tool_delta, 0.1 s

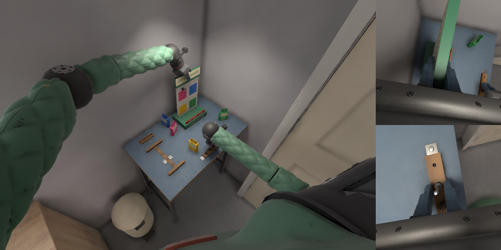R 162 877 591, 22 95 23, 71 0 -71, 22. L -6 588 868, 36 87 34, 68 0 -74, 15. Base. Head -23 49. Camera 1693, 0 76 65, 100 0 0

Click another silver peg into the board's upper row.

R500500500500500500478 L497500507500500500485 B500500500
